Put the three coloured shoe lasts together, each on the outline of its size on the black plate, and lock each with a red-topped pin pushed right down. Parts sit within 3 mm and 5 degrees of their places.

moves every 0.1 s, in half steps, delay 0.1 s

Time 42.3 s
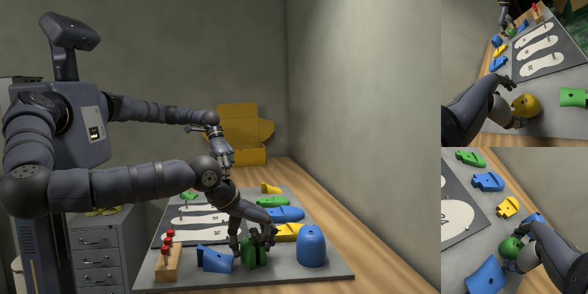C511 R509594422500600501593500538045t515517624i524577625m506578625r490540566l479539559e412543388 L494582543500600500465500594073t515497624i524409625m507409625r490460566l479461560e442530631

Rt500502500i500498500m500488500
Rt501512498i499495499m500496498r500500499l500500499
Rt502527494i499489498m500491496r500500497l500500497
Rt503539488i498484496m500487494l501500497
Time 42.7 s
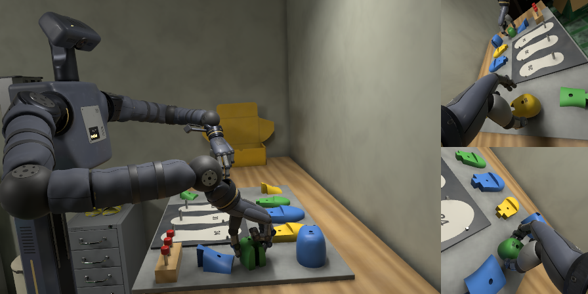C511 R509594422500600501593500538042t515517624i524574625m506575626r490540565l478539558e412543388 L494582543500600500465500594073t515497624i524409625m507409625r490460566l479461560e442530631

Rt503536488m500485494r500500497
Rt504537488i498481495m500482494r500500497l501501498
Rt504536488l501501498
Rr500500497l500500498
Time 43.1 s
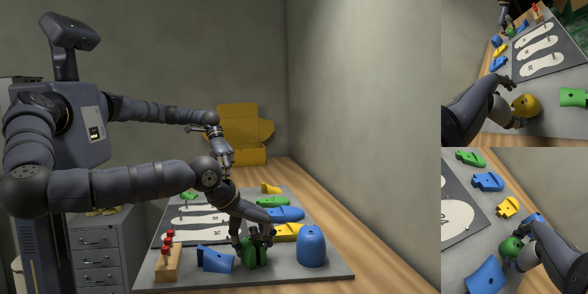C511 R509594422500600501593500538040t515519624i525574625m506575625r490540561l479540555e412543388 L494582543500600500465500594073t515497624i524409625m507409625r490460566l479461560e442530631

Rr500500497l500500498
hold
R500488500r500501498l500501498
R499464502
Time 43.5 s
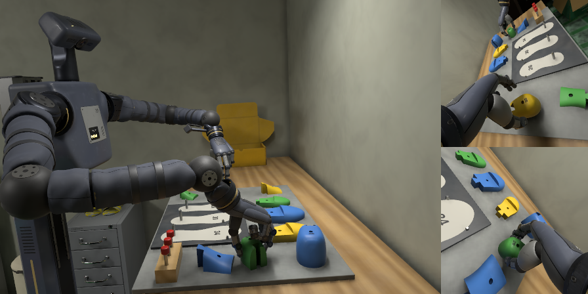C511 R509594422500600501593500538040t515519624i525574625m507575625r490540558l479540553e412543388 L494582543500600500465500594073t515497624i524409625m507409625r490460566l479461560e442530631

R489452522498492499500
R469460553498478499500r499501499l500501499
R457472581500468500500
R452482592501464498500
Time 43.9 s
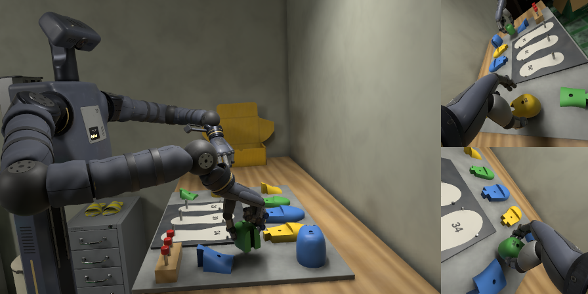C511 R504585433500600500587500550040t515519624i525574625m507575625r490541557l478542552e411541387 L494582543500600500465500594073t515497624i524409625m507409625r490460566l479461560e442530631

R450490596501462498500r500502499
R449492595500462500500
R449492595500462500500e518504510
R449492595500462500500
